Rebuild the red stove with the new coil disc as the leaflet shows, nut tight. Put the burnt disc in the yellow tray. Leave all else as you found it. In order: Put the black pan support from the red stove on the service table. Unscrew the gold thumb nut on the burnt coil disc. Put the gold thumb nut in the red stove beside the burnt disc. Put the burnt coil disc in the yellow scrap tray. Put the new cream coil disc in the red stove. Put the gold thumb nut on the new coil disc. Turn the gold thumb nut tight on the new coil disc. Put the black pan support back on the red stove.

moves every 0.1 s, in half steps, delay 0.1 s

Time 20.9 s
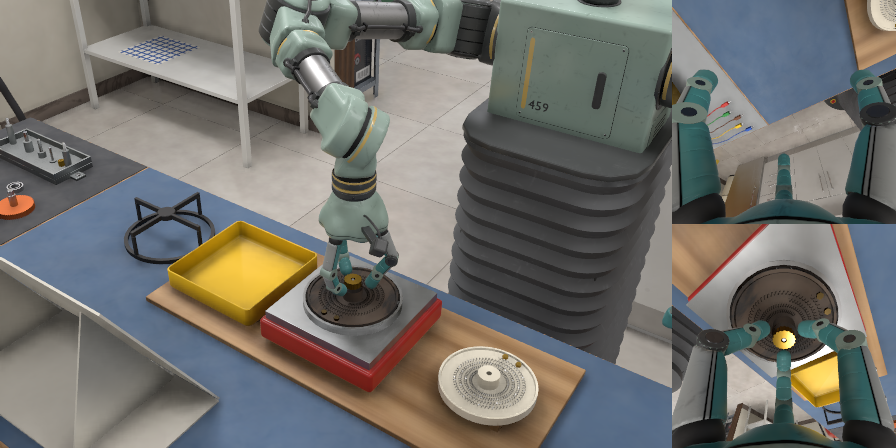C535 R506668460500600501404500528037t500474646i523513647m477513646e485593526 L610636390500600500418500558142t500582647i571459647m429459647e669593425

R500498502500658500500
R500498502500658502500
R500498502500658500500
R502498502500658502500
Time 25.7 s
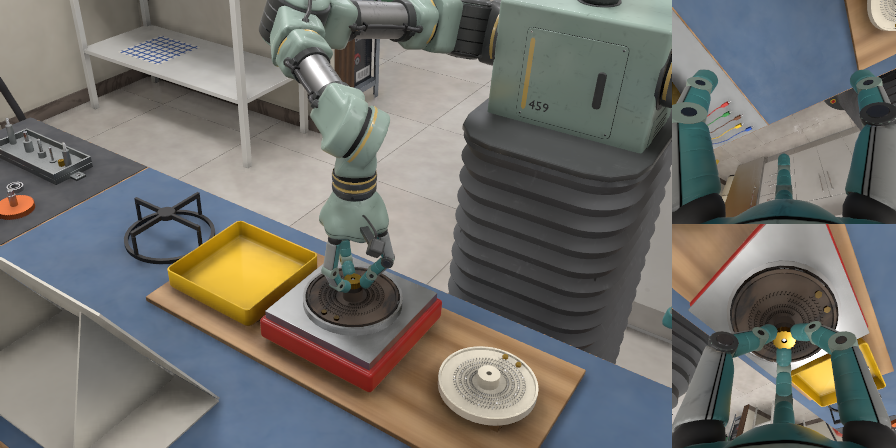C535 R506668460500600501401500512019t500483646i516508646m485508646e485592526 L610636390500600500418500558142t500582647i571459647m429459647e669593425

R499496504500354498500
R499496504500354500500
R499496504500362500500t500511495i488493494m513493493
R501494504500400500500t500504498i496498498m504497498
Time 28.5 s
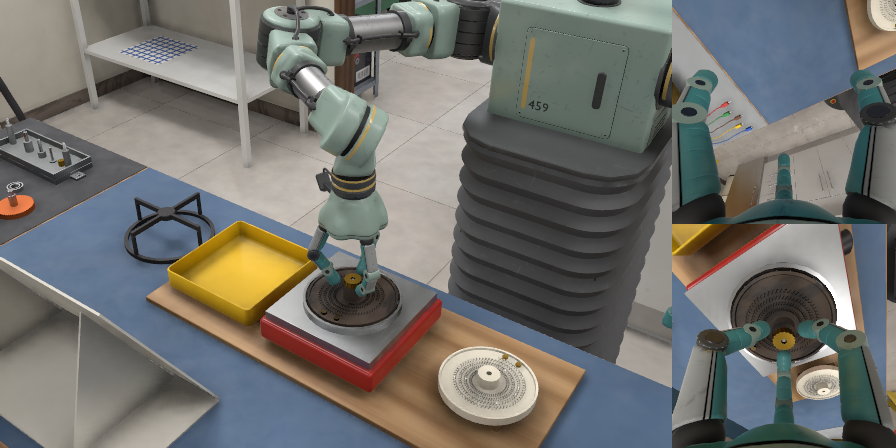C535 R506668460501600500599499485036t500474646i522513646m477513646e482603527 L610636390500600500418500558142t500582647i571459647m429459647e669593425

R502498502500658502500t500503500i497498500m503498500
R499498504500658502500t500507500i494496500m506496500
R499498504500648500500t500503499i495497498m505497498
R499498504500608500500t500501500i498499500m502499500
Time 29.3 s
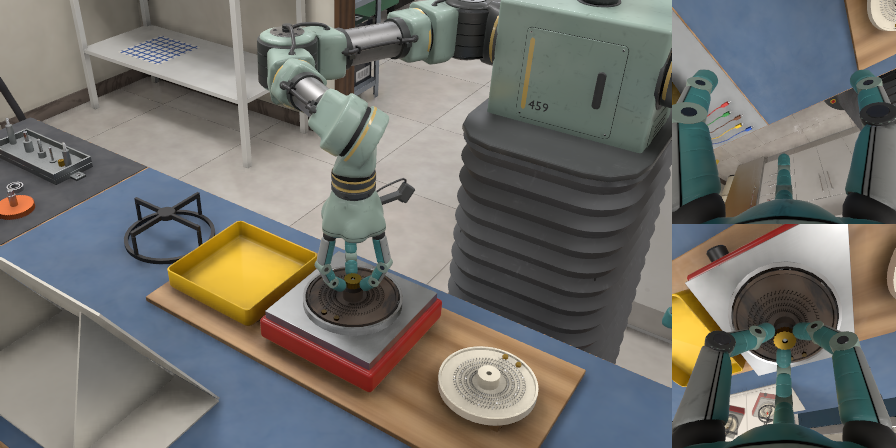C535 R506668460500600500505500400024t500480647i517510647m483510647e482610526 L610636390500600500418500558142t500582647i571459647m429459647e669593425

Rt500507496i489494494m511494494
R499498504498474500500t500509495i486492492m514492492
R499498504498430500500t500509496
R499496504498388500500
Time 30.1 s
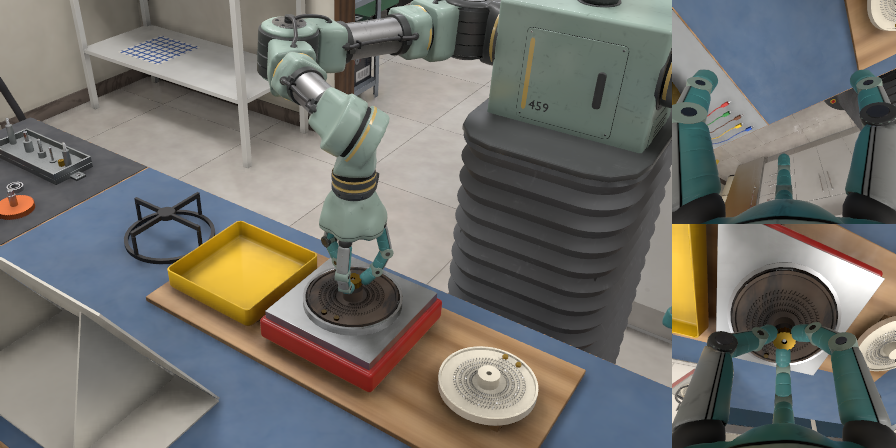C535 R506668460500600500575500434019t500483645i515509646m484508646e482606527 L610636390500600500418500558142t500582647i571459647m429459647e669593425

R499496504500352500500
R499494504500352500500m519492490
R501494504500354500500
R501496504500354500500
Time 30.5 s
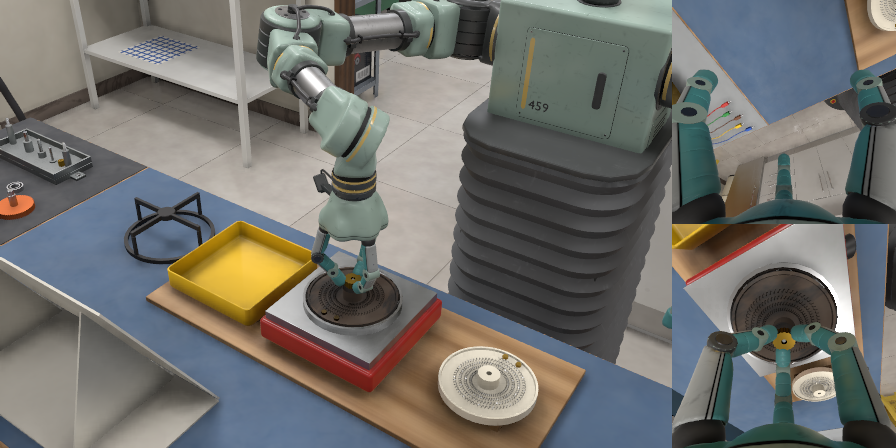C535 R506668460500600500600500501019t500483645i515509645m484508646e483602527 L610636390500600500418500558142t500582647i571459647m429459647e669593425

R501496504500354498500
R501494504500352498500
R499494504500352498500
R501494504498352500500
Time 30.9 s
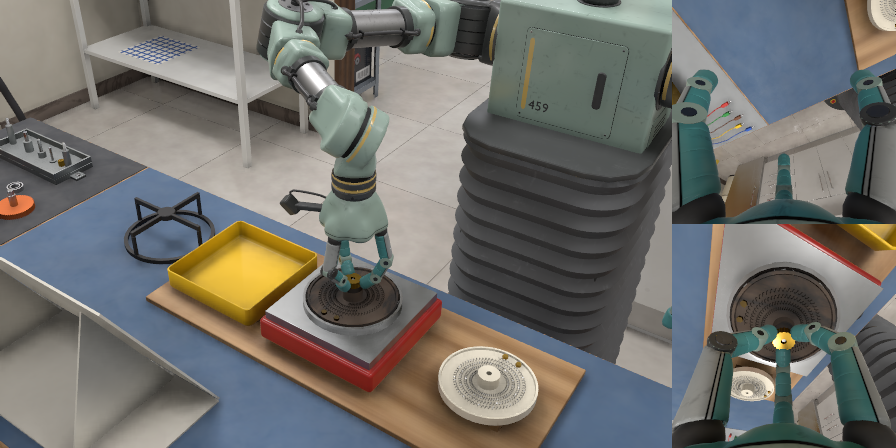C535 R506668460500600501559499581019t500483645i515508645m484508646e483599526 L610637390500600500418500558142t500582647i571459647m429459647e669593425

R499496504498354500500
R501496504498354500500
R499496504500354500500
R499494504500352500500
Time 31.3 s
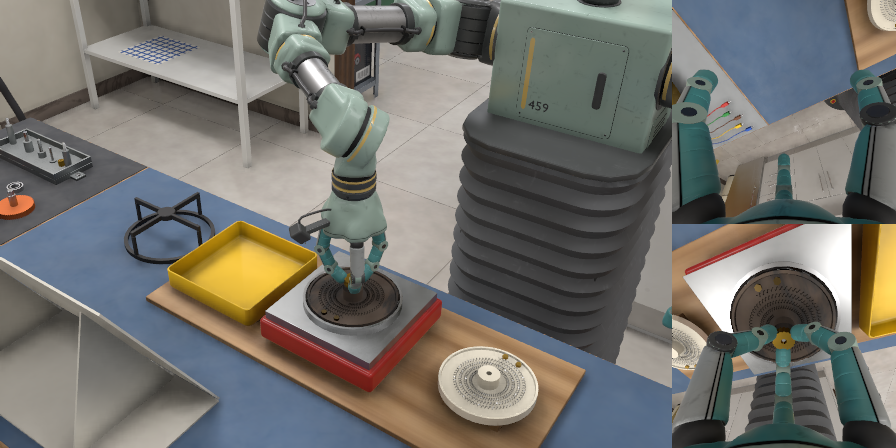C535 R506668460500600500480500598019t500483645i515508645m485508646e484596526 L610636390500600500418500558142t500582647i571459647m429459647e669593425

R499494504500352500500
R499494504500352500500
R499496504500354500500
R499494504500354500500
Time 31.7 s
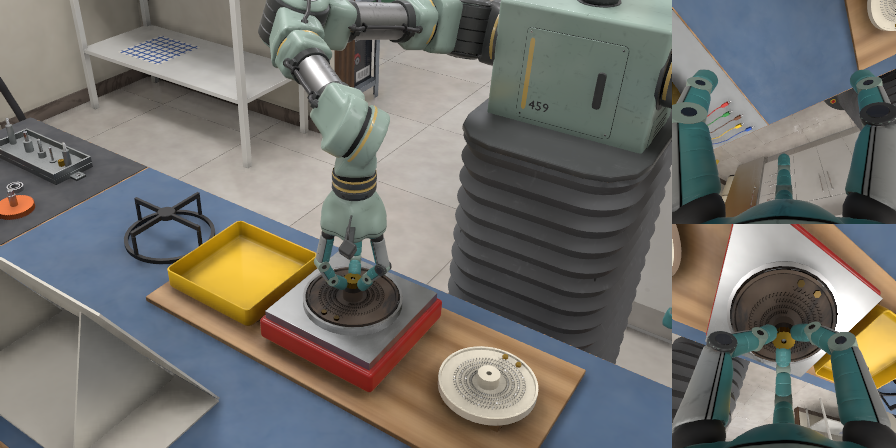C535 R506668460500600500414500550019t500483645i515508645m485508646e485593526 L610636390500600500418500558142t500582647i571459647m429459647e669593425

R499496504500354498500
R499494504500352498500
R499494504500352498500
R499494504498352500500
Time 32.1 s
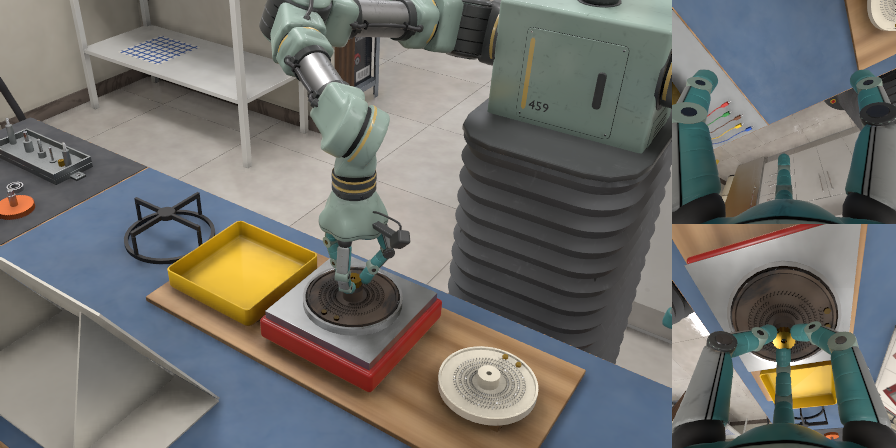C535 R506668460500600501405500470019t500483645i515508645m485508646e486591526 L610636390500600500418500558142t500582647i571459647m429459647e669593425

R499496504498352500500
R501494504498378500500t500506497i492495496m509496496
R501496504500424500500t500501500i499500500m500500501
R501496504500494500500t500498500i501501500m499501500
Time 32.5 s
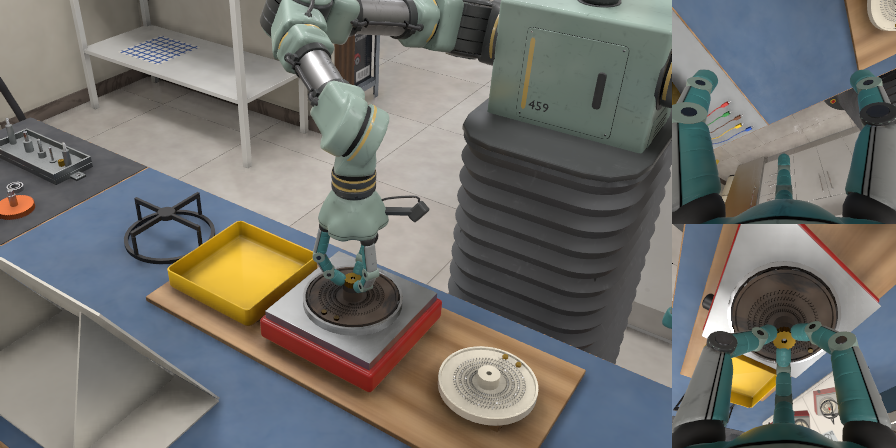C535 R506667460500600500448500415019t500483645i516508646m485508646e486590526 L610636390500600500418500558142t500582647i571459647m429459647e669593425

R499496504500566500500t500497500i502501500m498501500
R499498504500620500500t500496500i503501500m497502499
R499498504500648500500t500495500i504502499m495503499
R501498504500656500500t500495501i505503500m495503500
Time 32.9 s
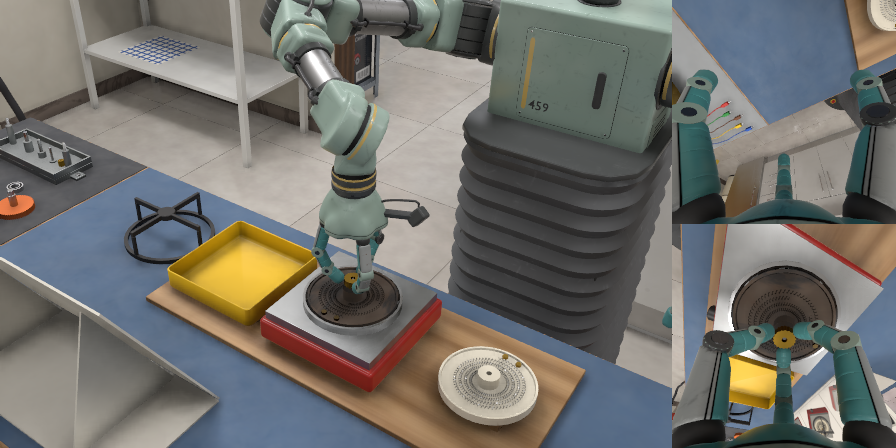C535 R506667460500600500426500432026t500479646i519510646m482510646e486590526 L610636390500600500418500558142t500582647i571459647m429459647e669593425

R499498504500658500500
R500498502500658500500t500498501i502502501
R500498502500658500500
R502498502500658500500t500499500
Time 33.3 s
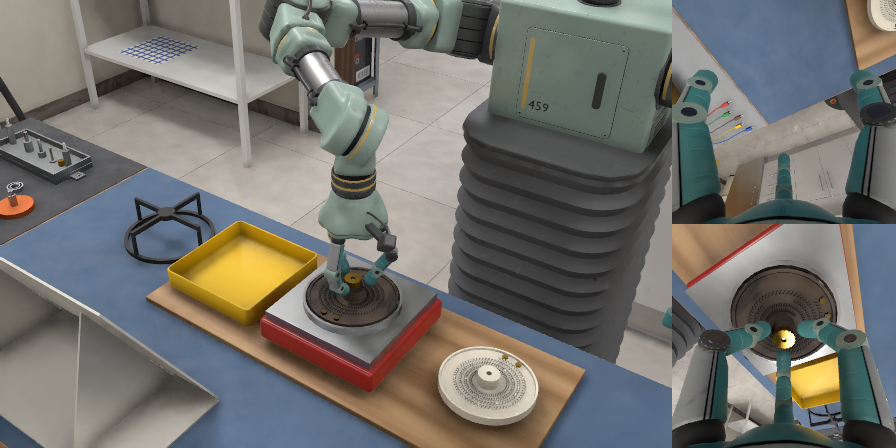C535 R506667460500600500401500515035t500475647i523513646m478512646e485592526 L610636390500600500418500558142t500582647i571459647m429459647e669593425

R499498504500658500500
R501498504500658500500
R499498504500658500500
R499498504500658502500
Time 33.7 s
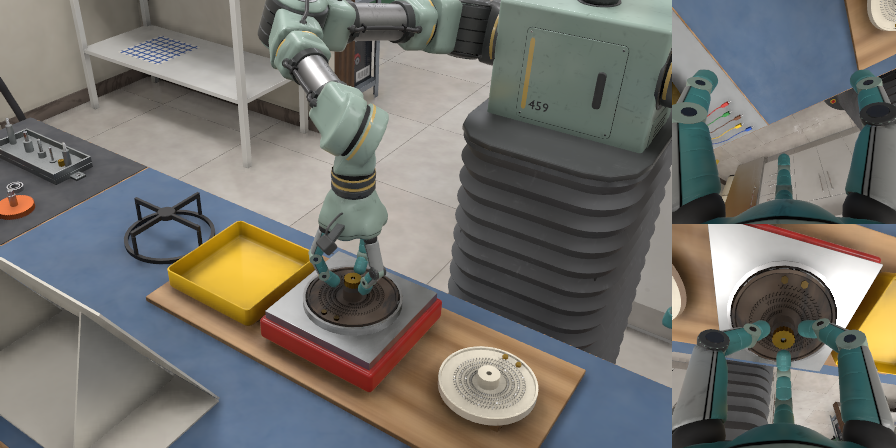C535 R506667460501600500450500587036t500474647i523513647m478512646e484594526 L610636390500600500418500558142t500582647i571459647m429459647e669593425

R499498504500658500500
R501498504500658500500
R502498502500656500500
R502498502502656500500
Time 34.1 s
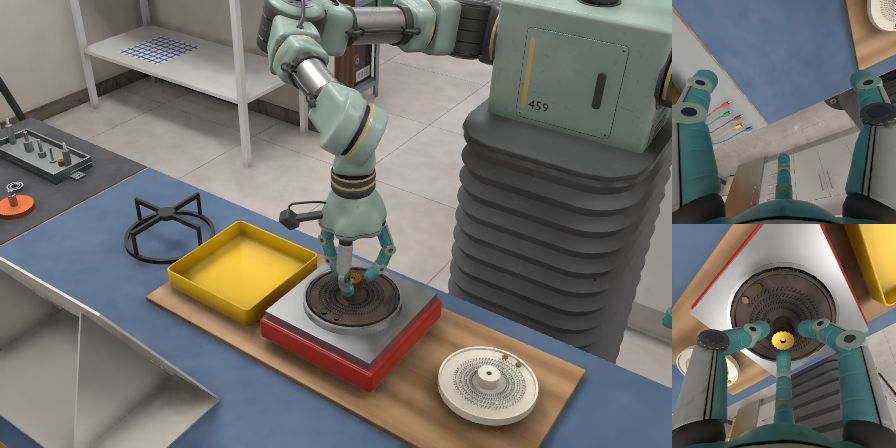C535 R506667460501600500537500593036t500474647i523513647m478512646e483597527 L610636390500600500418500558142t500582647i571459647m429459647e669593425

R500498502502658500500
R500498502500658500500
R501498504500658500500
R501498504500658502500
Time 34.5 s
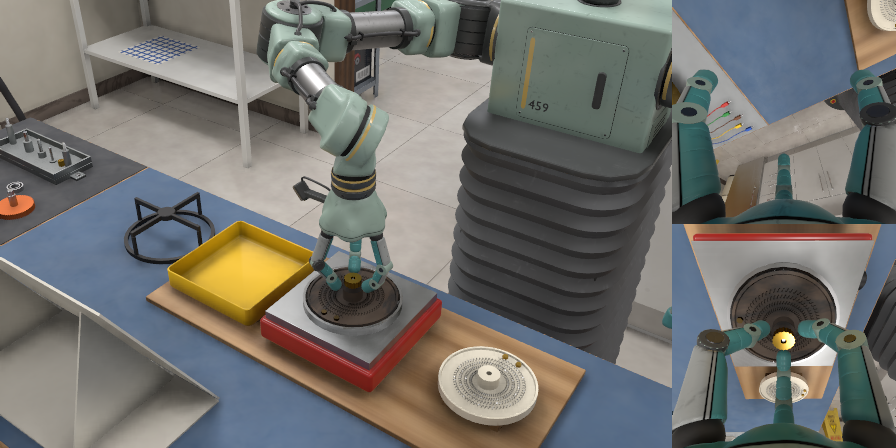C535 R506667460501600501591499540036t500474647i523513647m478512646e483600526 L610636390500600500418500558142t500582647i571459647m429459647e669593425

R499498504500658500500
R500498502500658500500
R500498502500658500500
R499498504502658500500t500505500i496498500m506497500
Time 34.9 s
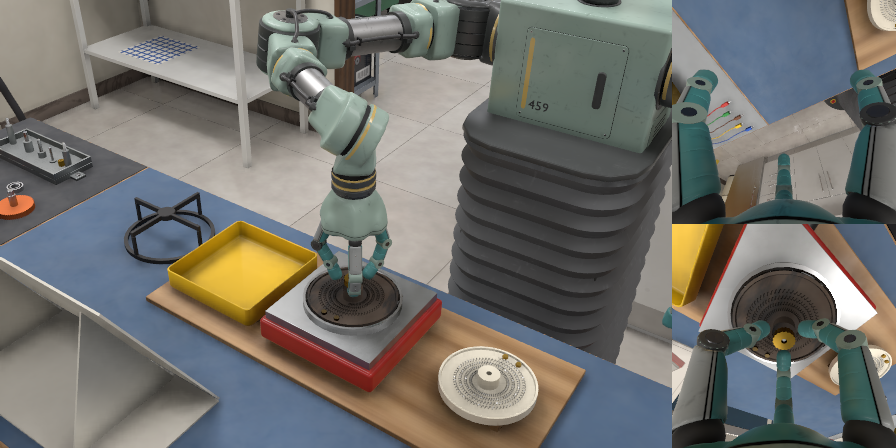C535 R506667460500600500583500444036t500474647i523513647m478512646e482604527 L610636390500600500418500558142t500582647i571459647m429459647e669593425

R499498504500658500500m508496500
R501498504500630500500t500505500i496497500m504498500
R502498502500584500500t500505500i496497500m504498500
Rt500505500i496497500
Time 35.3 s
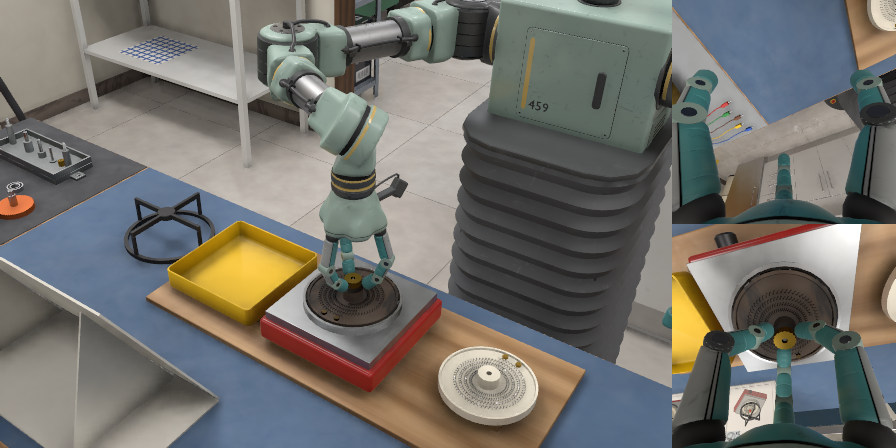C535 R506667460500600500514500401026t500479646i519511647m483510646e482609527 L610636390500600500418500558142t500582647i571459647m429459647e669593425

Rt500501500i499500500m501500500
Rt500503498i495498497m505497497
Rt500507496i490495494m510493494
R499496504500490500500t500509495i488493493m513492493
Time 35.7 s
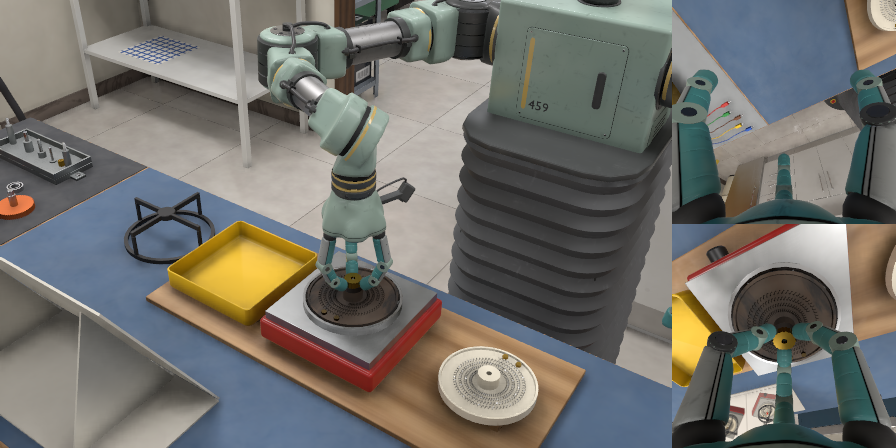C535 R506667460500600500505500400021t500482646i516509646m484510646e482609526 L610636390500600500418500558142t500582647i571459647m429459647e669593425

R499496504500450500500t500508496
R499494504498402500500i490494495
R499494504498364500500
R499494504498346500500
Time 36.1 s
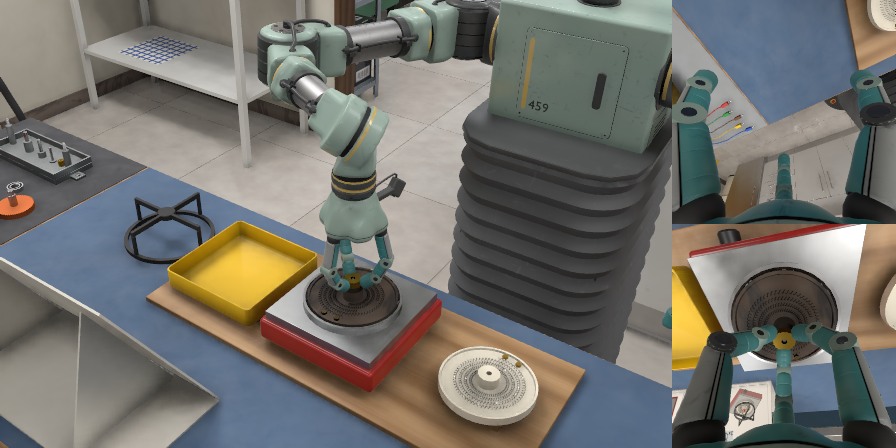C535 R506668460500600500536500407019t500483645i515509645m484509646e482608526 L610637390500600500418500558142t500582647i571459647m429459647e669593425

R501496504500342500500t500509496i488492494m514492493
R501496504500342500500t500510495i486491492m516491491
R501496504500342500500t500512494i485490491m518491490
R499494504500342500500
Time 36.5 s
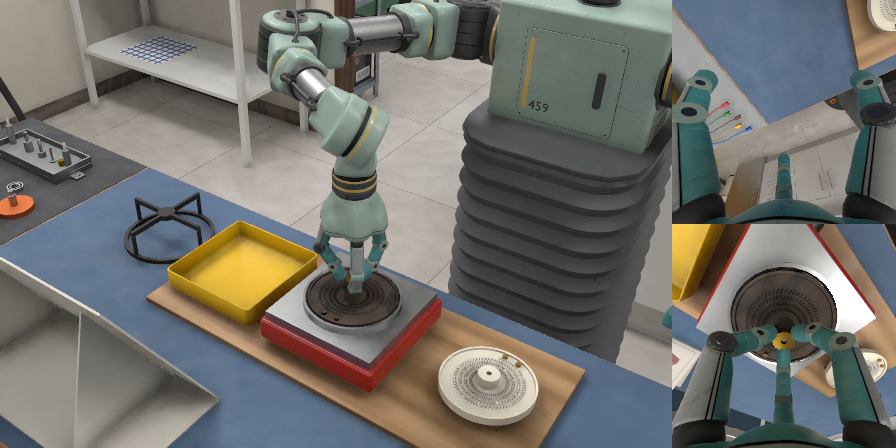C535 R506667460500600500595500469019t500483645i515509645m484508646e482604527 L610636390500600500418500558142t500582647i571459647m429459647e669593425

R499494504500342500500
R499494504500342500500
R499494504500342498500
R501494504500342498500
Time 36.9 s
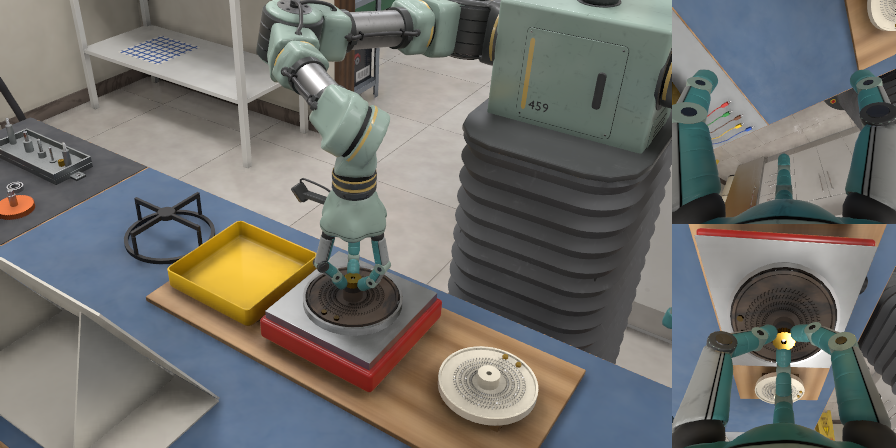C535 R506667460500600500584500555019t500483645i515509645m484508646e483600526 L610637390500600500418500558142t500582647i571459647m429459647e669593425

R501494504498342498500
R501494504498342500500
R501494504498340500500
R499494504500340500500
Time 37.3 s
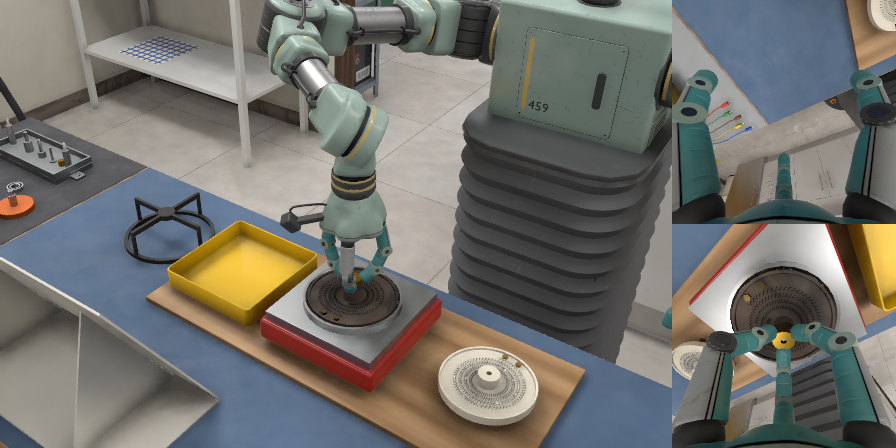C535 R506667460500600500510500600019t500482645i515508645m485508646e484596526 L610636390500600500418500558142t500582647i571459647m429459647e669593425

R499494504500342500500
R499496504500342500500
R499494504498342500500
R499494504498342500500
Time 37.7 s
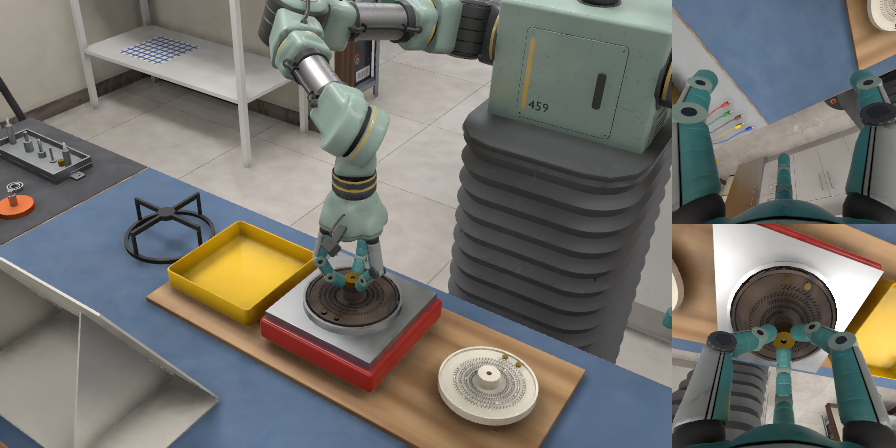C535 R506667460500600500428500569019t500482645i515508645m485508646e485594526 L610636390500600500418500558142t500582647i571459647m429459647e669593425

R499494504500342498500
R499496504500342500500
R499494504500342500500
R501494504500342500500
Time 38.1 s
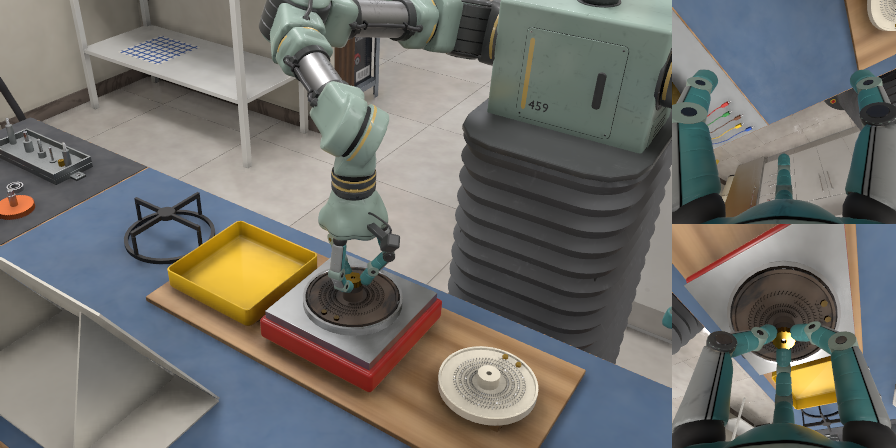C535 R506667460500600500401500487019t500482645i515508645m485508646e485592526 L610636390500600500418500558142t500582647i571459647m429459647e669593425

R501494504500342500500
R501494504500350500500t500509496i489493494m513493493
R499494504500392498500t500503499i496498498m505498498
R499496504500448498500t500499500i501500500m499500500
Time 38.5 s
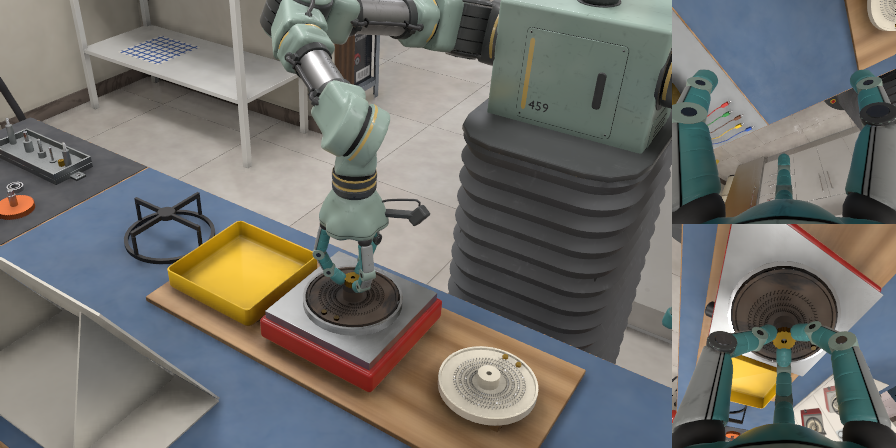C535 R506667460500600500446500416019t500482645i516508645m485509646e486590526 L610637390500600500418500558142t500582647i571459647m429459647e669593425

R499496504500528500500t500498500i502501500m498501500
R501496504500590500500t500497500i502501500m497501500
R501498504500632502500t500496500i503502500m497502500
R499498504500646500500t500494500i504503500m495503500
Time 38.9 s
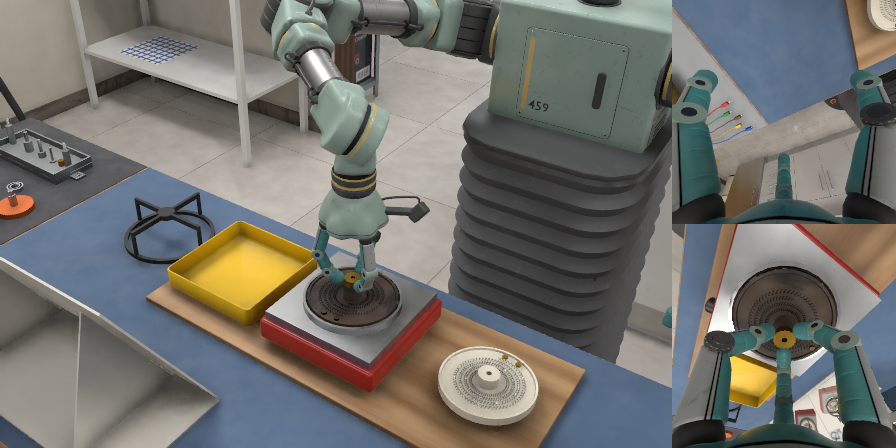C535 R506667460500600500435500424025t500480646i518510646m482510646e486590526 L610636390500600500418500558142t500582647i571459647m429459647e669593425

R499500504500650500500
R499498504500650500500t500497501i503502501
R499498504500650500500m498501501
R502498502500650502500
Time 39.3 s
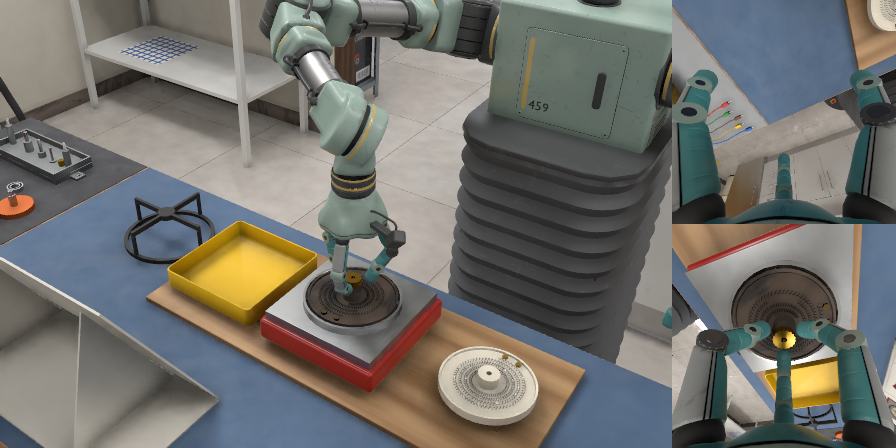C535 R506667460501600500401501487034t500474646i522512646m478512646e485591526 L610636390500600500418500558142t500582647i571459647m429459647e669593425

R502498502500652502500
R502498502500652502500
R499498504500652500500
R499498504500650500500t500505500i496498500m505498500
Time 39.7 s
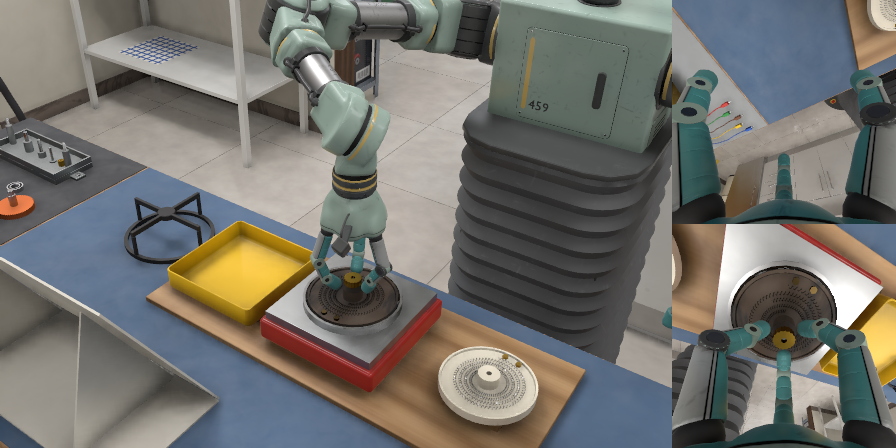C535 R506667460500600500426500567036t500474647i523513647m477513647e485593526 L610636390500600500418500558142t500582647i571459647m429459647e669593425

R499498504500650500500i495498500m505497500
R501498504500642500500t500505500i495498500m505497500
R499498504500604500500t500505500i495497500m505497500
Rt500503500i498498500m502499500
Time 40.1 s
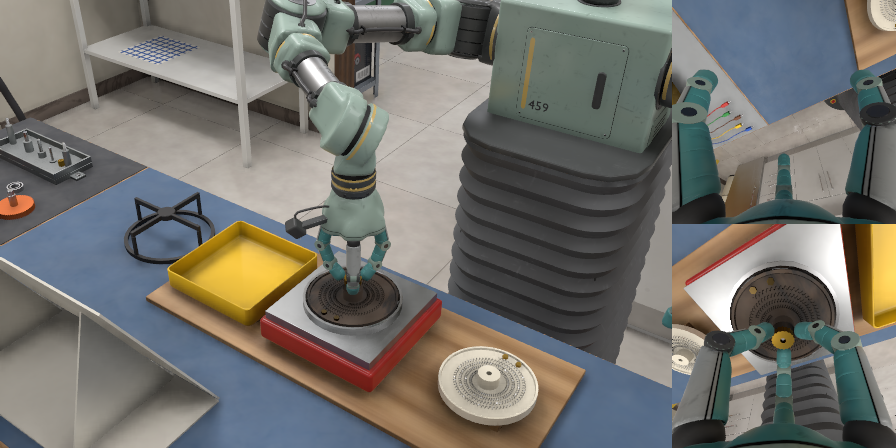C535 R506667460500600500501500600027t500479647i519511647m481511647e484596526 L610636390500600500418500558142t500582647i571459647m429459647e669593425

R500498502500520500500t500504498i495497497m506497497
Rt500509495i489494494m512493493
Rt500513493i485491491m516490490
hold
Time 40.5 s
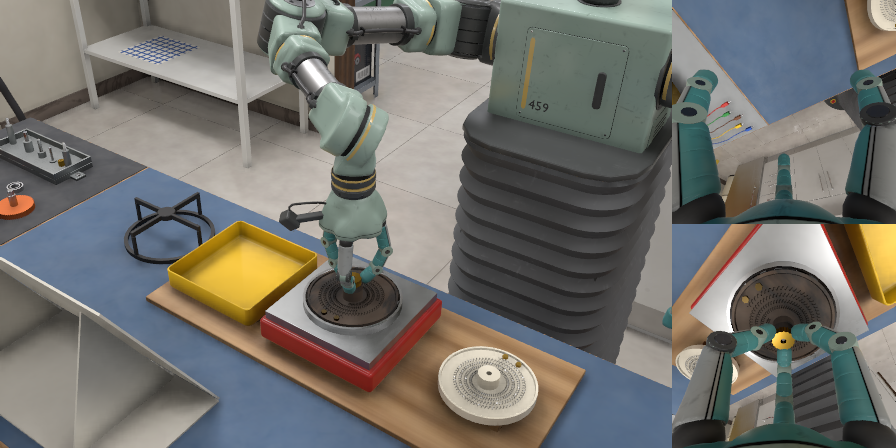C535 R506667460501600500526499597020t500481646i515509645m485509646e484597526 L610636390500600500418500558142t500582647i571459647m429459647e669593425

R499496504500474500500t500517491i479488487m522486486
R499496504500428500500t500518490i478487485m524486484
R501494504500384500500t500519490m524486484
R501494504498358500500
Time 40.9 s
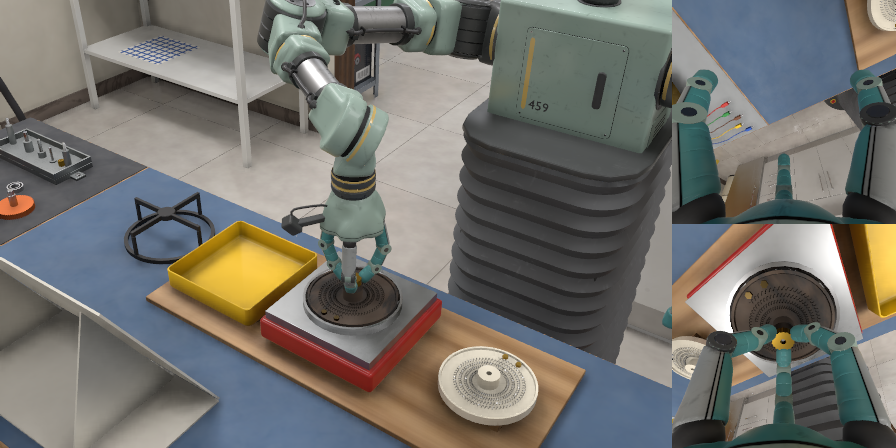C535 R506667460500600501505499600018t500482645i514508645m485508646e484596526 L610636390500600500418500558142t500582647i571459647m429459647e669593425

R501494504498352500500t500520489i477487484m525485482
R501494504498350500500t500521489i476486483m526485482
R501494504500350500500
R501494504500348500500m525485482
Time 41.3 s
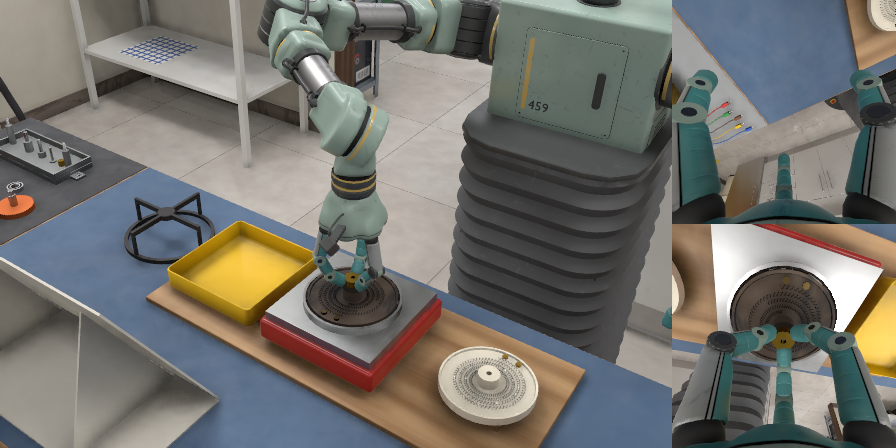C535 R506667460500600500438500578018t500482645i514508645m485508645e484594526 L610637390500600500418500558142t500582647i571459647m429459647e669593425

R501494504500348500500
R501494504500348498500
R501494504500348498500
R501494504500348498500
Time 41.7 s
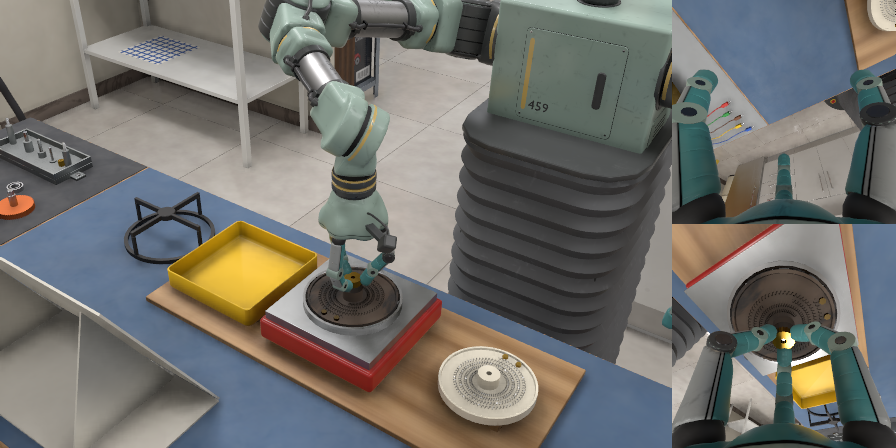C535 R506667460500600500400500504018t500482645i515508645m486509645e485591526 L610637390500600500418500558142t500582647i571459647m429459647e669593425

R501494504498348500500
R499496504498348500500
R499496504500374500500
R499494504500420500500
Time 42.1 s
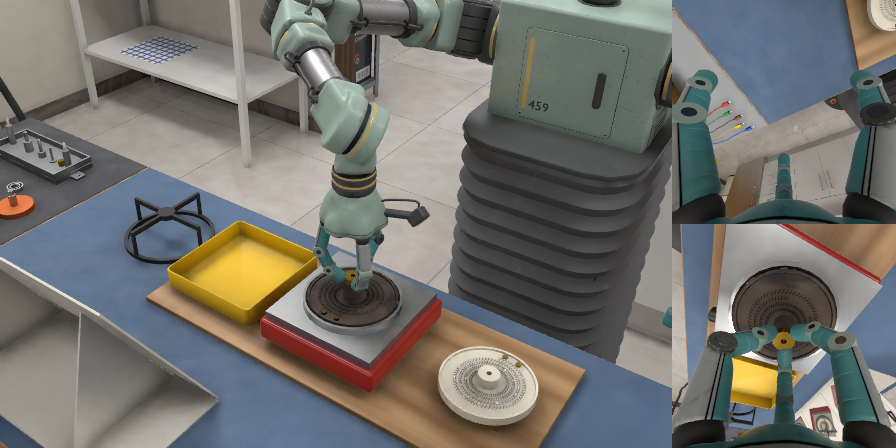C535 R506667460500600500440500420018t500483645i515508645m486509645e486590526 L610636390500600500418500558142t500582647i571459647m429459647e669593425

Rt500520489i475487483m524483482
R501494504
Rt500515493i481491489m517486488
hold
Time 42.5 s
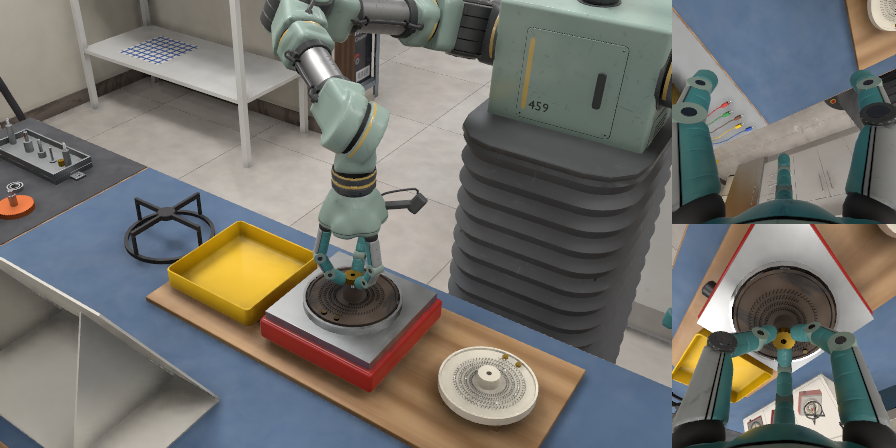C535 R506666460500600500462500408018t500483645i515508645m486509645e486589526 L610637390500600500418500558142t500582647i571459647m429459647e669593425

Rt500517491i479489487m520485486
Rt500520489i476487484m523484483
R499494504t500521488i475486483m525484482
R499484504
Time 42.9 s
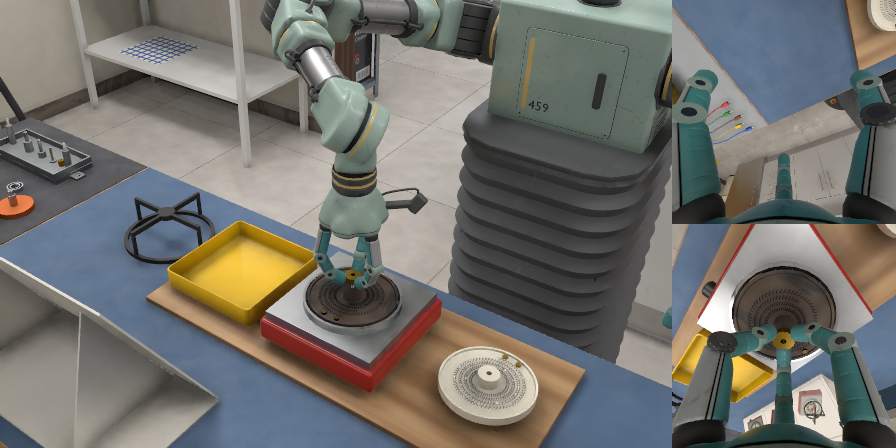C535 R506666460500600500461500408018t500482646i514508645m485508645e486589526 L610637390500600500418500558142t500582647i571459647m429459647e669593425

R499472504
R501460506500504500500t500518491i478488486m522485485
R500456510500512500500t500514493i483491490m517488489
R497468524500536500500
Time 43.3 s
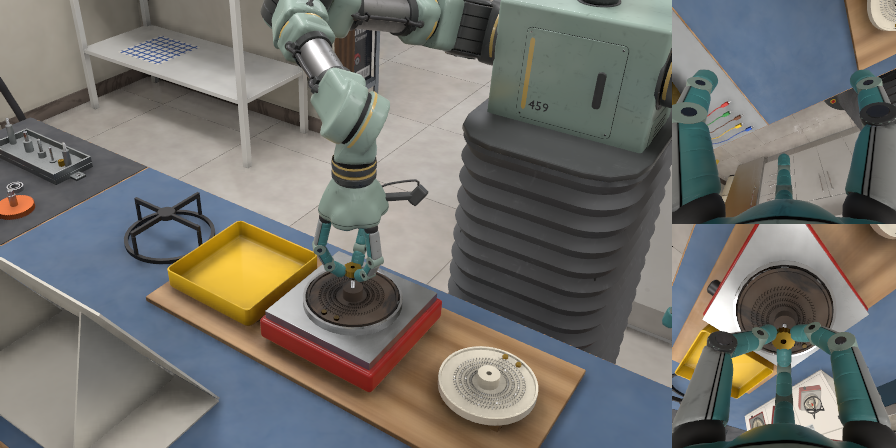C535 R506663460500600500461500408018t500483645i515508645m485509646e486587526 L610636390500600500418500558142t500582647i571459647m429459647e669593425

R494484538500564500500
R492500554500594500500
R490508565500614500500
R490512572500624500500t500517492i480489488m520486487 L499496504
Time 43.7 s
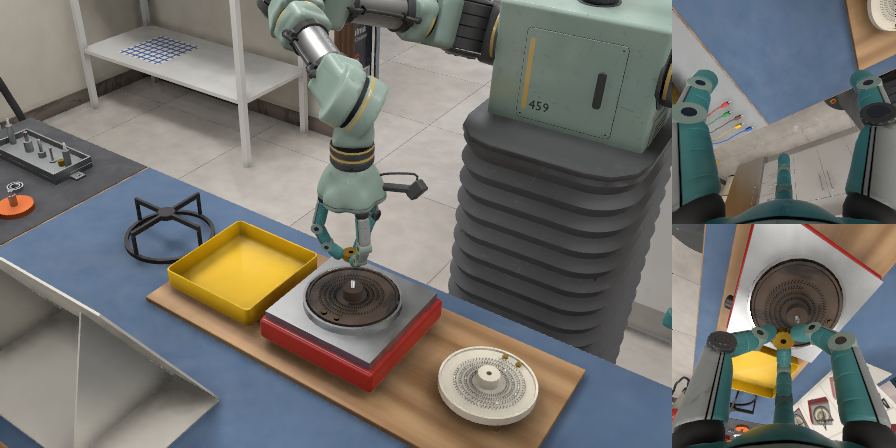C535 R505660465500600500436500423019t500482646i515508645m485509646e485585531 L610636390500600500418500558142t500582647i571459647m429459647e669593425

R490512574500628500500t500519490i478488486m522485484
R490514572500628500500t500521488i476486483m525483482
R491516570500624500500
R493528558500604500500m524484482
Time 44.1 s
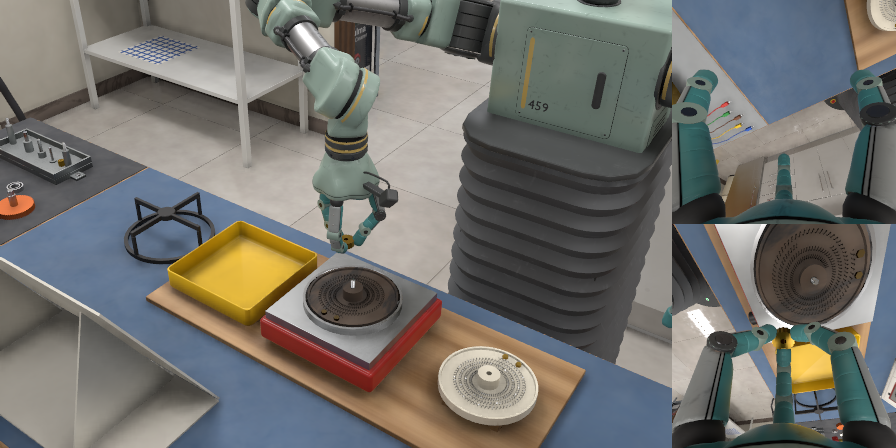C535 R503662477500600500400500492018t500482646i515508645m485508645e479587541 L610636390500600500418500558142t500582647i571459647m429459647e669593425

R494542544500578498500i476487484
R496552526500546498500
R499554514t500518490i478488486m522485485
R501546506502508500500t500514493i484491491m517488489
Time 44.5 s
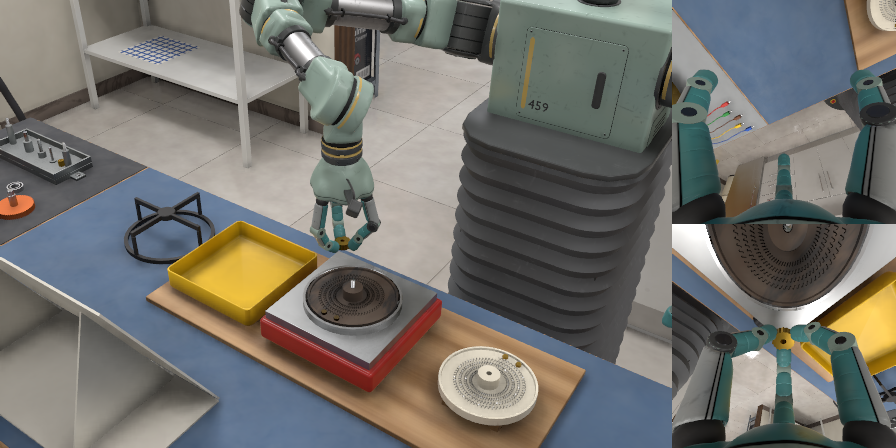C535 R502669484501600500406501535018t500482645i514508645m485508645e475592547 L610636391500600500418500558142t500582647i571459647m429459647e669593425

R502534502
R502518502500500502500
hold
hold
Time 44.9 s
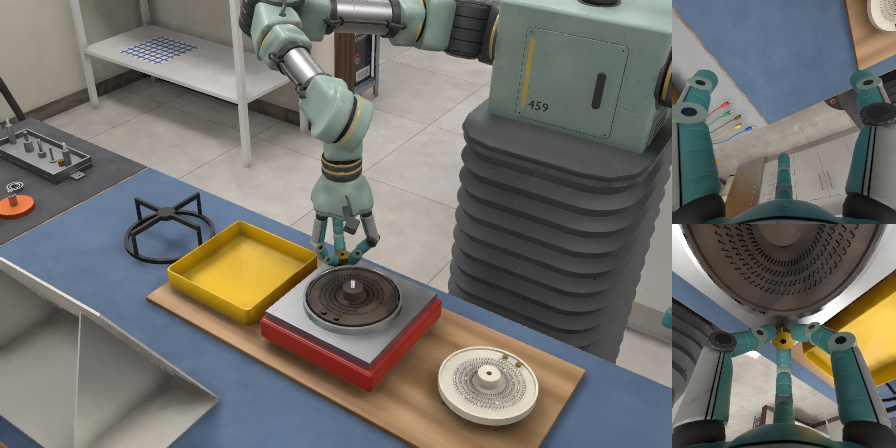C535 R502675484500600501407500537019t500482646i515508645m485508645e475596546 L609636390500600500418500558142t500582647i571459647m429459647e669593425

hold
hold
Rt500508497i491495496m509494496
R500494502t500499500i499500500m501500500
R500492502t500499500i501501500m499501500
